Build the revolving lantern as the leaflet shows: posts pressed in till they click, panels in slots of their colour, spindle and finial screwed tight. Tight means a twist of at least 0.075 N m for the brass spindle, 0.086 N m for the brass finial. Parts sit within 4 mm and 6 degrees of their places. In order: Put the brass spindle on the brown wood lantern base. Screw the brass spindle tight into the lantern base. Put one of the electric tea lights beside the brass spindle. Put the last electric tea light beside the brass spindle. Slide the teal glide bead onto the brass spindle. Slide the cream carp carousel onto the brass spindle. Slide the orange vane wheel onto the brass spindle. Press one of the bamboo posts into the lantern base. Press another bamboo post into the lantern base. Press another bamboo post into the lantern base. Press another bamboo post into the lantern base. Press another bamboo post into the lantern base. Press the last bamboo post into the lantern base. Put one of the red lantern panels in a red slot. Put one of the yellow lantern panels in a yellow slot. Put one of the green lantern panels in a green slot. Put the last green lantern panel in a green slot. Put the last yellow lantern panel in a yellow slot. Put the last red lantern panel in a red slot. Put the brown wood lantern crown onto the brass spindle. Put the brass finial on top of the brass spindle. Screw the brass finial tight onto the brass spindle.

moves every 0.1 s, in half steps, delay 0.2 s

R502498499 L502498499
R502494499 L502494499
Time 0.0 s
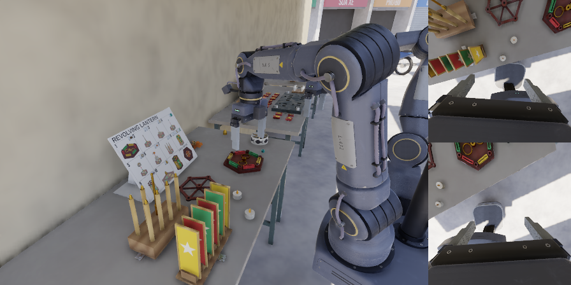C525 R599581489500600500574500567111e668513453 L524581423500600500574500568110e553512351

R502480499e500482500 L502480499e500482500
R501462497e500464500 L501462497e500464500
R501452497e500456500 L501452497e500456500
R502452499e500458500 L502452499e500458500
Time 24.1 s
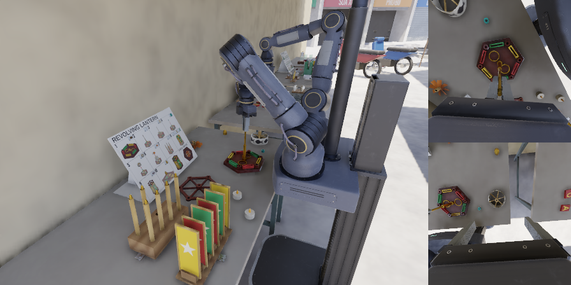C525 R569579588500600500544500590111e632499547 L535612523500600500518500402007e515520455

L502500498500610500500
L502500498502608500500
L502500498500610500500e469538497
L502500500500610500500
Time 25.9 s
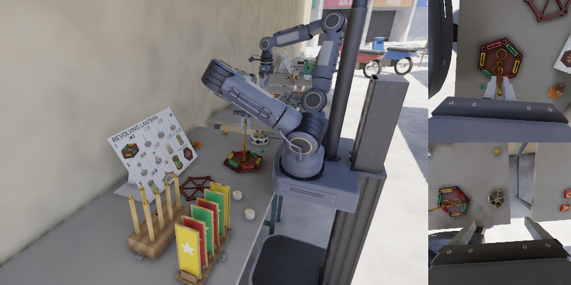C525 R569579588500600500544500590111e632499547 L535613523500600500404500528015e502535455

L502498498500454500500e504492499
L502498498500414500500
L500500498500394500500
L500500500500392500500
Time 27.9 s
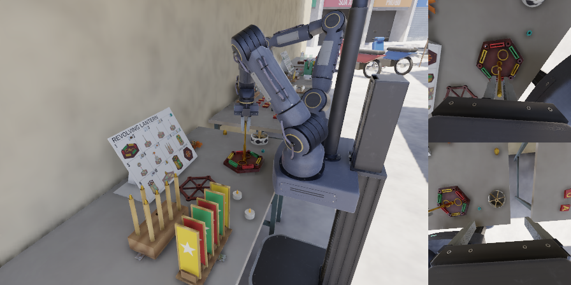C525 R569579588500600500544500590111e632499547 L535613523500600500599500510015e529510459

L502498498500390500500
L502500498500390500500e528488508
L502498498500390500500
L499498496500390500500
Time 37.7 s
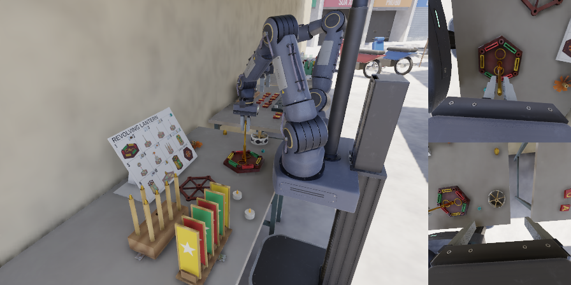C525 R569579588500600500544500590111e632499547 L535613523500600500407500537015e553503466

hold
L502500498502502500485
hold
L501498496500500500500
hold
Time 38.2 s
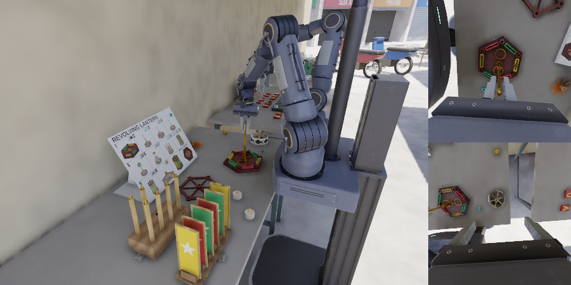C525 R569579588500600500544500590111e632499547 L535613523500600500407500537015e553503466

hold
hold
L502498498500524500500
L502498498500568500500
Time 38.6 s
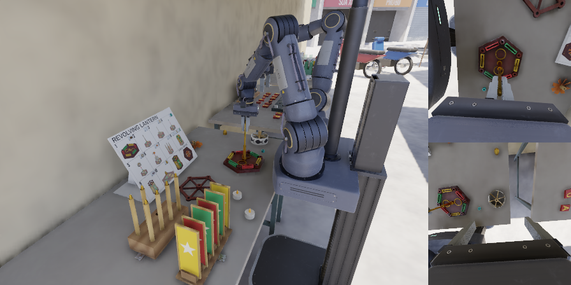C525 R569579588500600500544500590111e632499547 L535613523500600500407500537008e553503466

L502500498500600500500e460506484
L502500498500610500500
L502500498500608500500
L502500498500608500500
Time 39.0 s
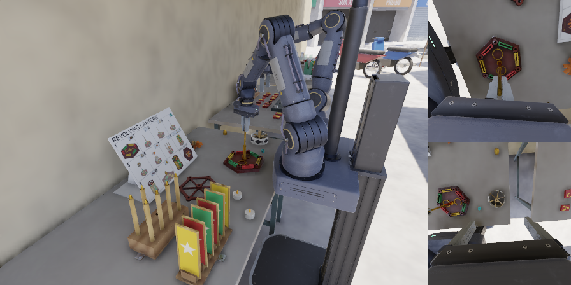C525 R569579588500600500544500590111e632499547 L535613523500600500440500580008e546504464

L502500498500608500500
L502500498500610500500
L502500498500608500500
L502500498500610500500
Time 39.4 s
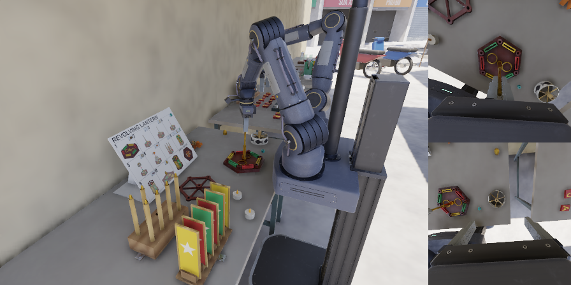C525 R569579588500600500544500590111e632499547 L535613523500600500517500599008e538506461

L502500500500608500500
L502500500500608500500
L502500500500610500500e459520491
L502500500500610500500
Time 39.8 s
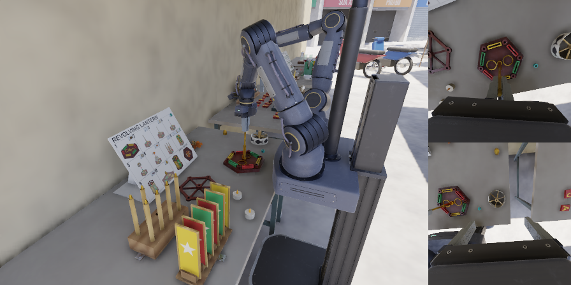C525 R569579588500600500544500590111e632499547 L535613523500600500584500555008e531509459

L502500500500608500500
L502500500500608500500
L502500498500610500500
L502500498500610500500
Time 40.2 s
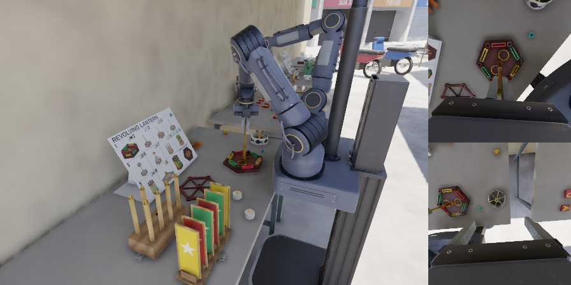C525 R569579588500600500544500590111e632499547 L535613523500600500597500475008e523514457

L504500499500610500500
L504500499500608500500
L503500497500610500500
L503500497500608500500e466532495
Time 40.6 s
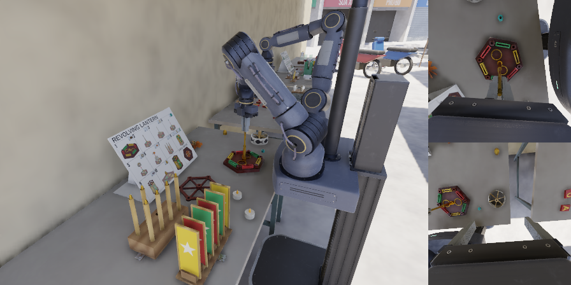C525 R569579588500600500544500590111e632499547 L535613523500600500547500412008e517518456

L503500497500610500500
L503500497500610500500
L504500499500610500500
L503500497500610500500
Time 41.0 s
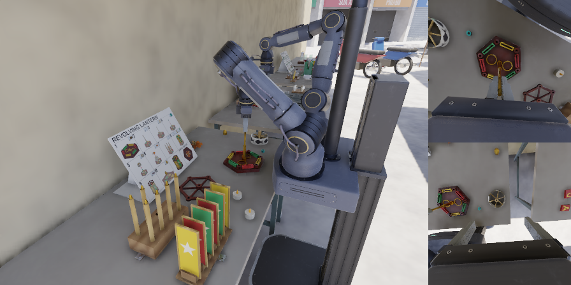C525 R569579588500600500544500590111e632499547 L535613523500600500468500405008e510525455

L503502497500610498500
L503502497500610500500e471538500
L503502497500610500500
L503502497500610498500
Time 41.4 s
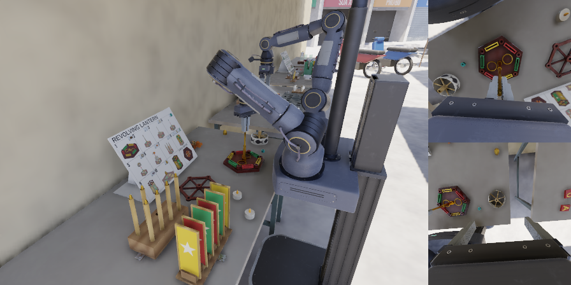C525 R569579588500600500544500590111e632499547 L535613523500600500409500459008e505531455

L503502497500586500500
L503502497500540500500
hold
hold
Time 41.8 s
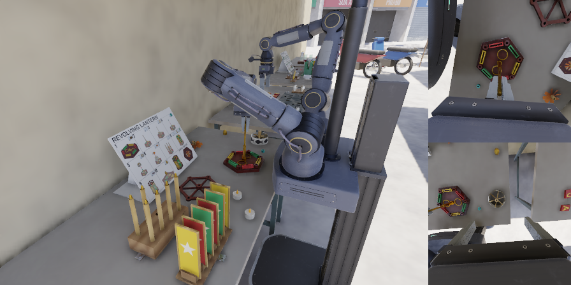C525 R569579588500600500544500590111e632499547 L535613523500600500403500523008e502536455

L503502497500500500510
L503502497500500500508
hold
hold
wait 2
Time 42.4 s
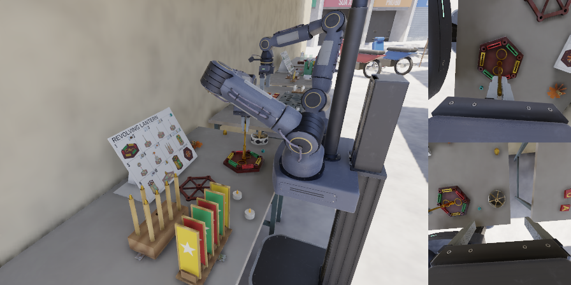C525 R569579588500600500544500590111e632499547 L535613523500600500404500528016e502537455

L502498498500492500500
L502498498500456500500
L500500498500418500500e512480497
L502498498500400500500
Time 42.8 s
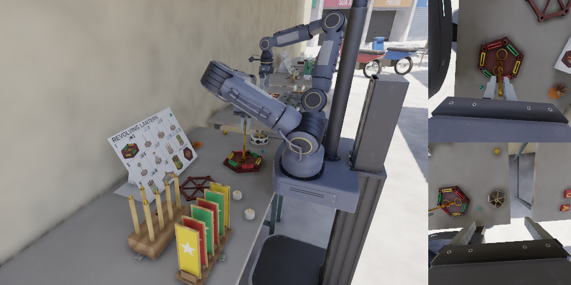C525 R569579588500600500544500590111e632499547 L535613523500600500402500522016e502535455

L502498498500396500500
L502498498500398500500
L500500498500396500500
L500498498500396500500e518476500
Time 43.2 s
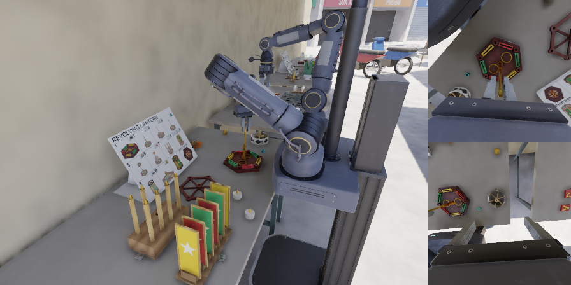C525 R569579588500600500544500590111e632499547 L535613523500600500413500451016e507529455

L502498498500398500500
L501498496500398500500
L502498498500398500500
L500498498500396500500
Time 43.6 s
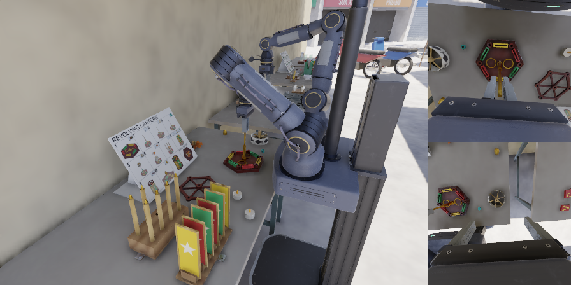C525 R569579588500600500544500590111e632499547 L535613523500600500472500404016e512523455

L500500498500398502500
L502500498500398500500
L502498498500398500500e524482505
L502498498500398500500
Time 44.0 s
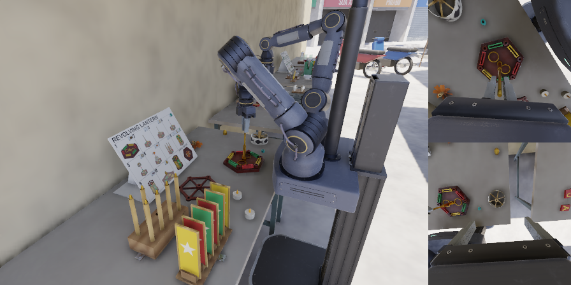C525 R569579588500600500544500590111e632499547 L535614523500600500548500412016e518517456

L502498498500396500500
L502498498500398500500
L502498498500400500500
L500498498500398500500
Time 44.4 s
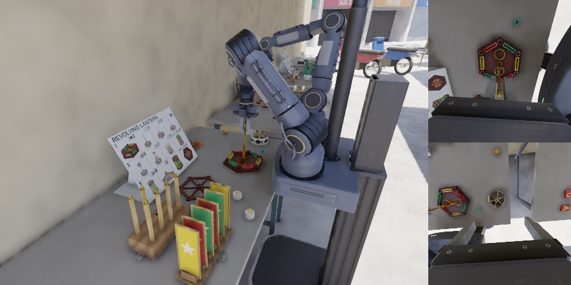C525 R569579588500600500544500590111e632499547 L535613523500600500596500471016e525513458

L500498498500398500500
L502500498500398500500
L502498498500398500500
L501498496500396500500
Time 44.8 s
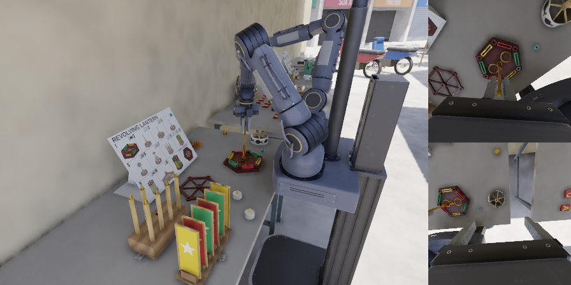C525 R569579588500600500544500590111e632499547 L535613523500600500589500545016e532509460

L502498498500406500500e522490505
L502500498500442500500
L500500498500478500500
hold
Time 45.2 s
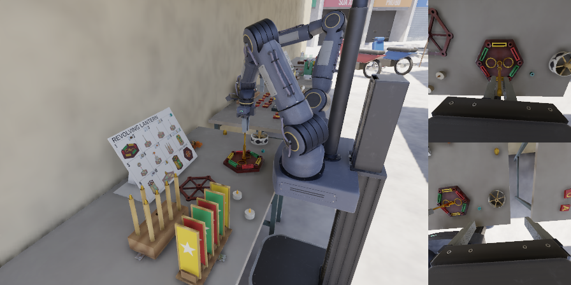C525 R569579588500600500544500590111e632499547 L535613523500600500543500590016e536507461

hold
L502498498500500500485
hold
hold
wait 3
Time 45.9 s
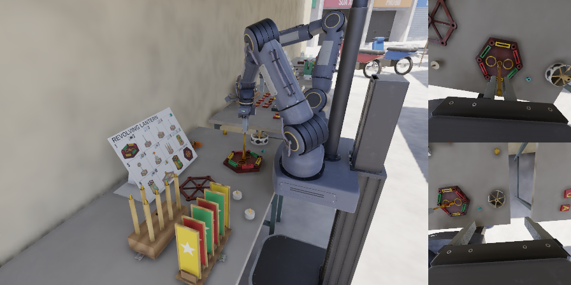C525 R569579588500600500544500590111e632499547 L535613523500600500534500594008e537507461

L502500498502508500500
L502500498502542500500
L502500498500576500500
L502500498500592500500
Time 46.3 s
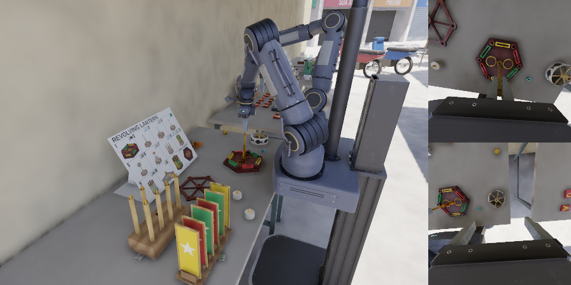C525 R569579588500600500544500590111e632499547 L535613523500600500540500592008e535507461

L502500498500596500500
L502500498502596500500
L502500498502594500500
L502500500500596500500
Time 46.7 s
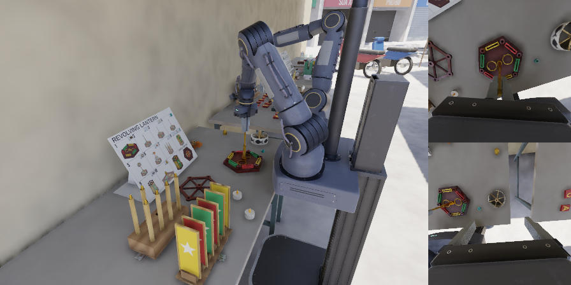C525 R569579588500600500544500590111e632499547 L535613523500600500589500545008e529510459

L502500500500598500500
L502500500500598500500
L503500497500590500500
L503500497500558500500
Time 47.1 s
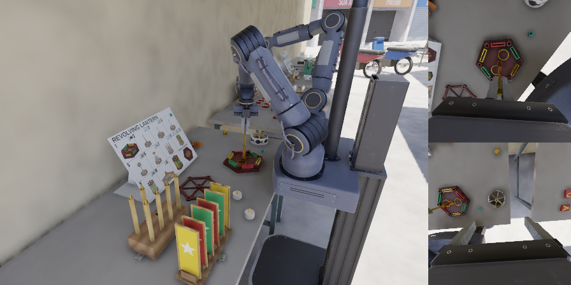C525 R569579588500600500544500590111e632499547 L535613523500600500597500476008e524513458

L502500498
hold
hold
L502500498500540500500e481514496
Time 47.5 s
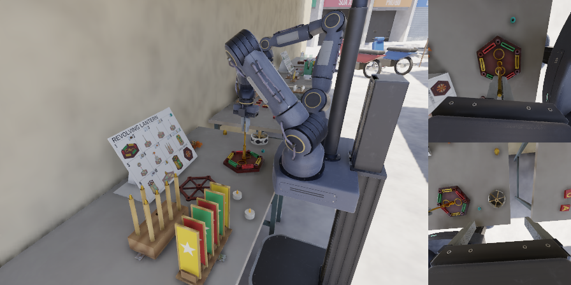C525 R569579588500600500544500590111e632499547 L535613523500600500583500444008e522515457

L502500498500578500500
L502500498502594500500
L502500498502594500500
L502500498500594500500
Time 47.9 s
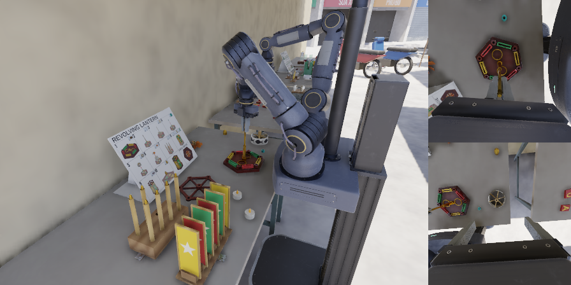C525 R569579588500600500544500590111e632499547 L535613523500600500558500418008e517518456

L503500497500594500500
L502500498500596500500
L503500497500588500500
L502500498500556500500
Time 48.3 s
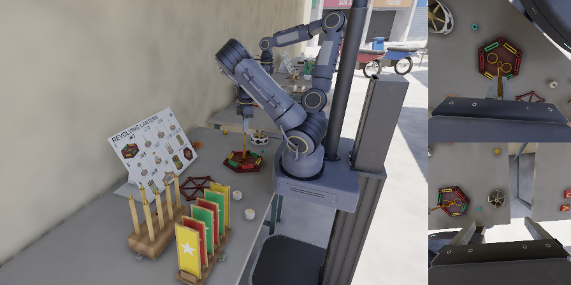C525 R569579588500600500544500590111e632499547 L535613523500600500491500400008e512523455

hold
hold
hold
L502500498500500500511
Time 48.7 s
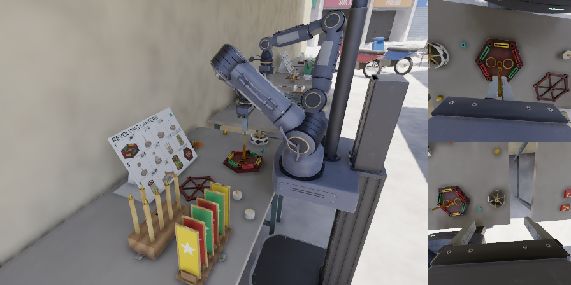C525 R569579588500600500544500590111e632499547 L535613523500600500459500409008e510525455

hold
hold
hold
hold
hold
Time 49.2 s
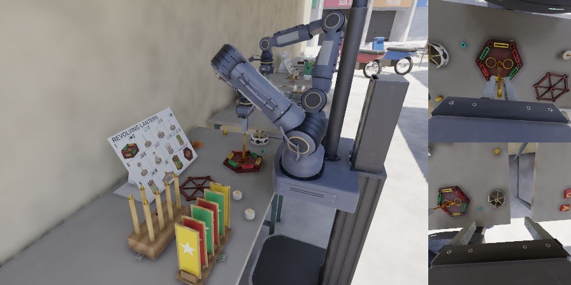C525 R569579588500600500544500590111e632499547 L535614523500600500459500409019e510525455

L500502498506500511510
L498506500511502522500
L498506498513502530500e524478507
L498508498513502532500
L496512499515502531500
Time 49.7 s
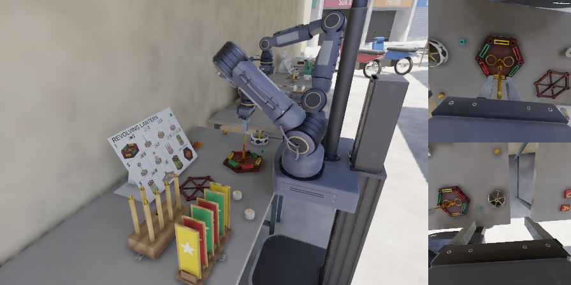C525 R569579588500600500544500590111e632499547 L535615523489599505458500409029e514521456

L496520501515502531500
L498540498516502533500
L500560498516502533500
L500570498515502531500
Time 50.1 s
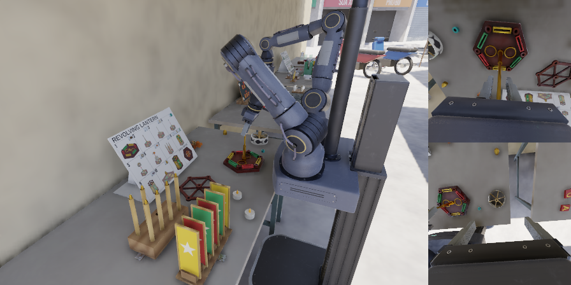C525 R569579588500600500544500590111e632499547 L533619524466593516457500410029e521518463

L500570500514502528500e518548592
L502558500513502524500
L502544498510500518500
L502522498506500509500
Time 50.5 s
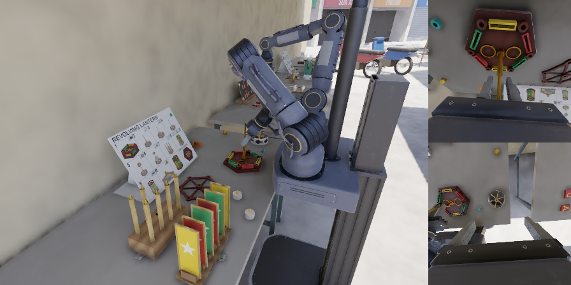C525 R569579588500600500544500590111e632499547 L533634524447581526455500411029e526526481

hold
hold
L499500496500500500479
hold
